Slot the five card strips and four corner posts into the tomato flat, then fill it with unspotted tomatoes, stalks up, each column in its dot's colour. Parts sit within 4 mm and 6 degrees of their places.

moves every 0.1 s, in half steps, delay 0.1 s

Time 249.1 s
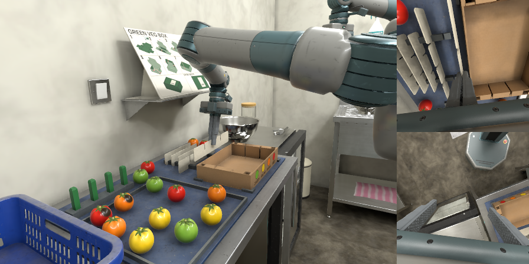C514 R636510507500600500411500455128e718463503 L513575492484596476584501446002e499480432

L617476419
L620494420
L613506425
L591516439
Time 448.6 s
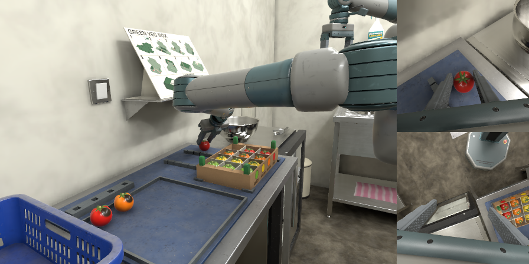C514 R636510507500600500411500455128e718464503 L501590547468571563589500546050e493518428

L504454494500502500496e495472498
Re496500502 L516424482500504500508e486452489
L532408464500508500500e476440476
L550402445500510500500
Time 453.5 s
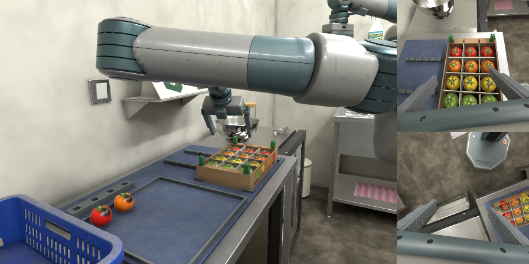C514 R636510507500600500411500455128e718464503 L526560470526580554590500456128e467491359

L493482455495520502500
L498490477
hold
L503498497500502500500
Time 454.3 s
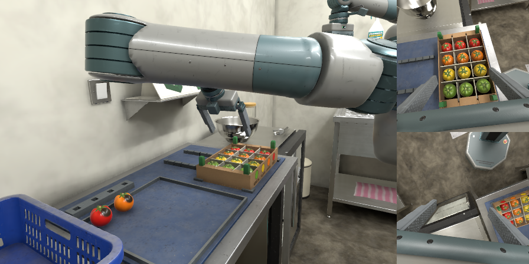C514 R636510507500600500411500455128e718464503 L524557463531582548584500445128e467491354

L497522499500476500460
L494542496500458500460e499506507
L493554494500446500460
L492564493500436500466e493536523
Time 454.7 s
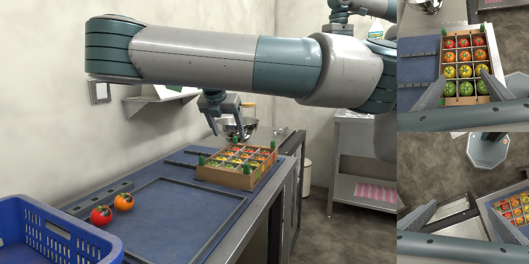C514 R636509507500600500411500455128e718464503 L523563463521582553593500463048e466492354

L490566493502430499500
L489564494504430500500
L489558494504434500500
L493546494504446500500
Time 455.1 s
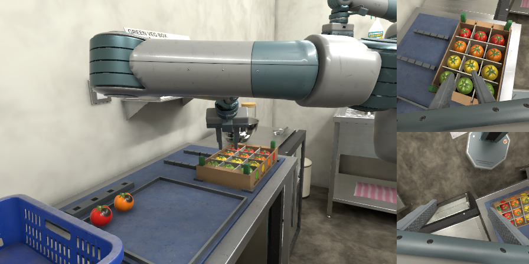C514 R636510507500600500411500455128e718464503 L521573461502582558600500497042e466501361

L495532494503460501500
L498518495
L500506496500490500500
hold
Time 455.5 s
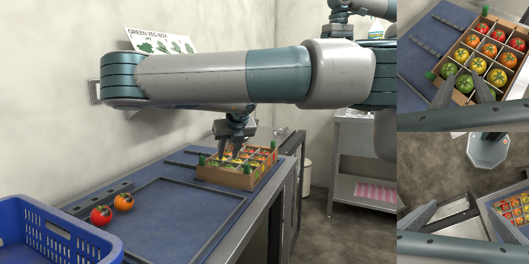C514 R636510507500600500411500455128e718464503 L520578461489581558598500519042e466505367

hold
hold
L502514499e501502508
L501526497e502510510
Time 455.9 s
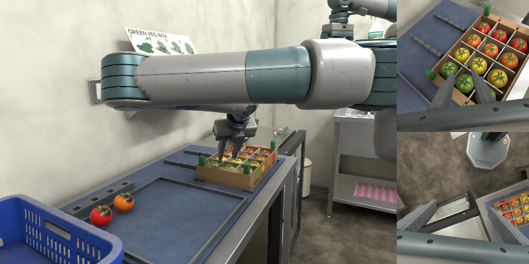C514 R636510507500600500411500455128e718464503 L520579461489581558598500520042e466505368

L501534497e500516509
L501528497e501514506
L503526497
L502518499
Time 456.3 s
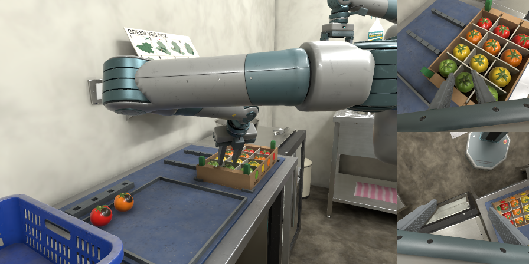C514 R636510507500600500411500455128e718464503 L520585461489581558598500520042e466507369

L502510499
hold
hold
L501500497500500500497
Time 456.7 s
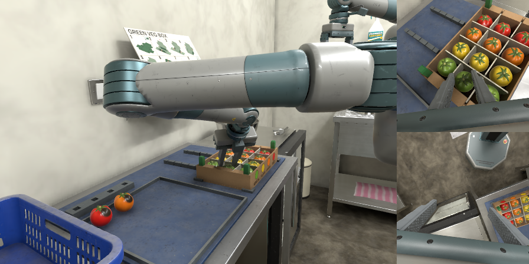C514 R636510507500600500411500455128e718464503 L520586461489581558598500519042e466508369

L501498497500500500496
hold
L501498497500500500497
hold
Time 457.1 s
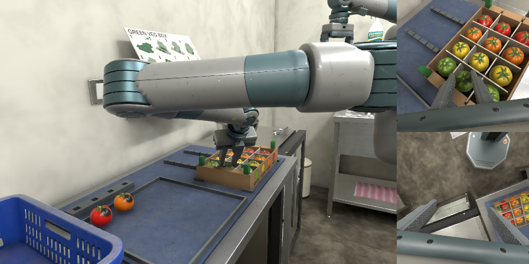C514 R636510507500600500411500455128e718464503 L520586461489581558598500519035e466508369

L502500499500500500497
hold
L502500499500500500497
hold
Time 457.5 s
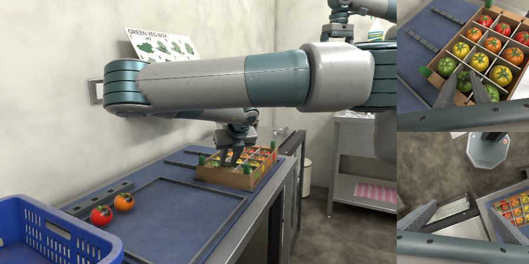C514 R636510507500600500411500455128e718464503 L521586461489581558598500519030e466508369

L501502497500500500497
hold
L501502497500500500497
hold
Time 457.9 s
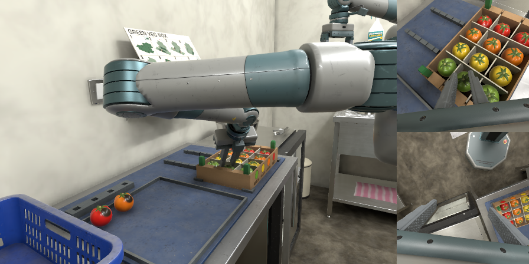C514 R636510507500600500411500455128e718464503 L520585461489581558598500519024e466508368

hold
L501504497
hold
hold
L501504497498500501514
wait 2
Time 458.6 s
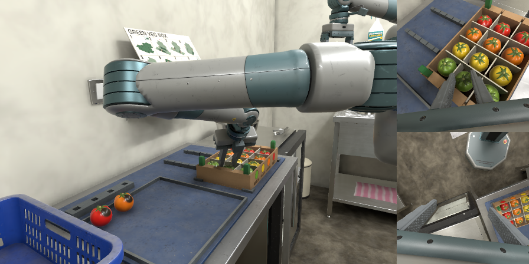C514 R636510507500600500411500455128e718464503 L520586461488581558598500519038e466509369

hold
hold
L504498498
L506498499
hold
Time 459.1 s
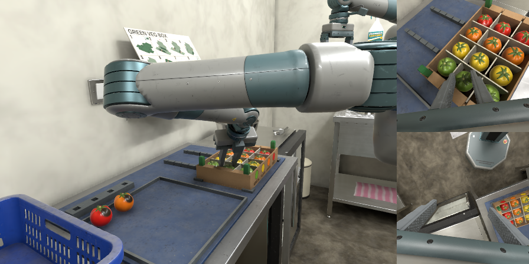C514 R636509507500600500411500455128e718464503 L521586461488581558598500519038e466509369

L507498501
L506498499
L506498499
hold
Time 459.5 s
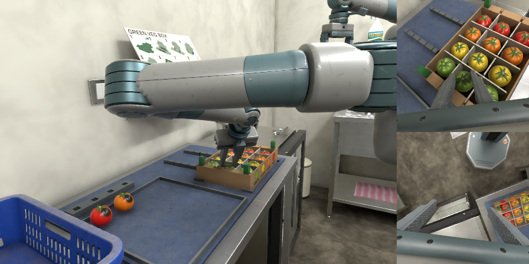C514 R636510507500600500411500455128e718464503 L521586461488581558598501519038e466509370

L504500498
hold
hold
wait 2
L502484499
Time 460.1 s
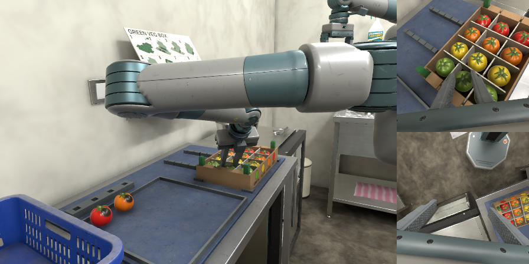C514 R636510507500600500411500455128e718464503 L522586461488581558598501519038e466509371

L502470499
L503456501500508500500
L503452501500518500500
L505442502499536498500e496452447
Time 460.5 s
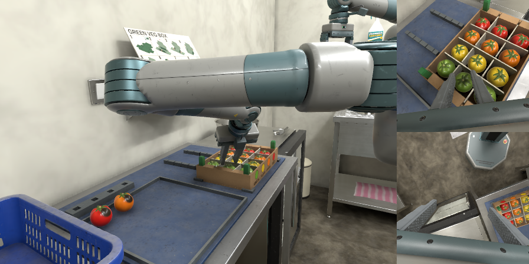C514 R636510507500600500411500455128e718464503 L522582461490581558598500517038e466506368

L506434504499552498540
L509424505497564499540
L510422507500570500540
L510422507500570500540
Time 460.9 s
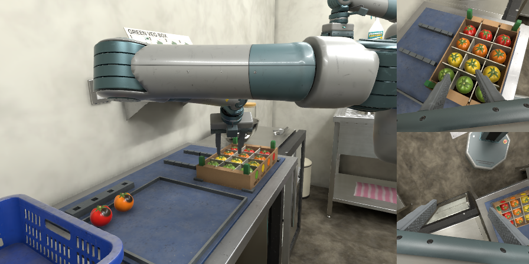C514 R636510507500600500411500455128e718464503 L523571462507582557599500488087e466497358

L509426505500568500540
L508436503500556500512
L509452500500544500500
L508472499500526500500
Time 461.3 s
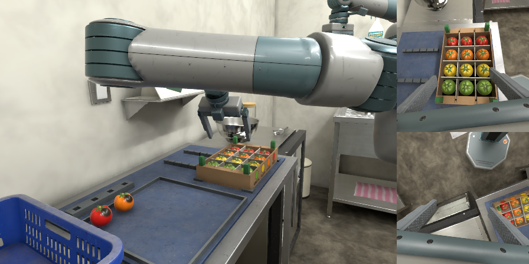C514 R636510507500600500411500455128e718464503 L524559463527582551588500453128e466492354

hold
hold
hold
hold
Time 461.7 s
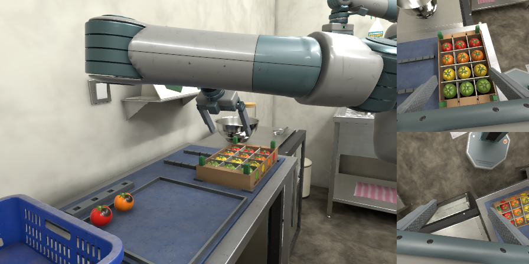C514 R636510507500600500411500455128e718464503 L524557463531582548584500446128e466492354

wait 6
L502500499
hold
hold
hold
hold
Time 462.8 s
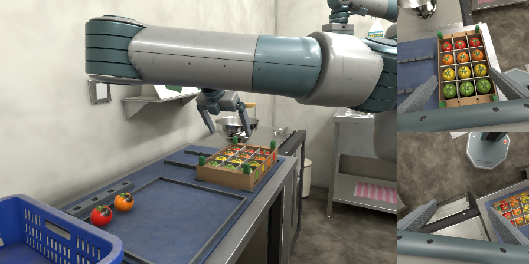C514 R636510507500600500411500455128e718464503 L524557463531582548584500446128e466492354

hold
hold
hold
hold
